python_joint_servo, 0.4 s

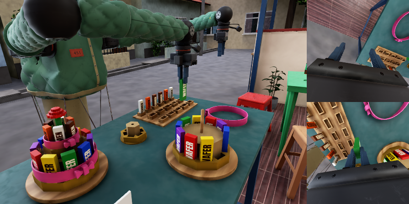R joints 98 18 -96 104 -84 84 4, 679 129 190, 0 1 -100, 99 -15 0, 15. L joints 97 73 -87 103 -86 99 -143, 716 540 268, 0 0 -100, 12 -99 0, 74. Torso joints 629. Base. Camera 1057 -617 391, -56 76 -34, 81 58 -4
right.servo_j([1.708, 0.307, -1.675, 1.812, -1.469, 1.468, 0.073])
right.gripper.move(0.015)
left.servo_j([1.698, 1.277, -1.524, 1.796, -1.504, 1.723, -2.498])
left.gripper.move(0.074)
torso.move(0.629)
base.move(0.000, 0.000, 0.000)

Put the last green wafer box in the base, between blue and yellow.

right.servo_j([1.724, 0.401, -1.663, 1.728, -1.446, 1.511, -0.054])
right.gripper.move(0.009)
left.servo_j([1.698, 1.278, -1.524, 1.796, -1.503, 1.723, -2.499])
